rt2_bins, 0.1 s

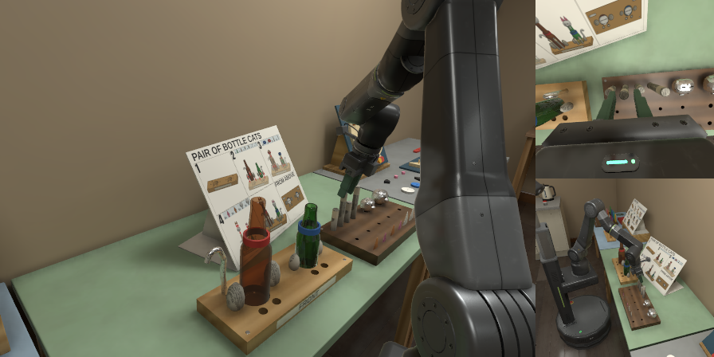R 376 -450 139, 27 -5 -96, -20 -98 -1, 32. Base. Camera 125 390 483, 48 -80 -35, -85 -53 5

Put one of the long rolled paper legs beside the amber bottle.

0 128 128 124 128 128 128 181 128 128 128
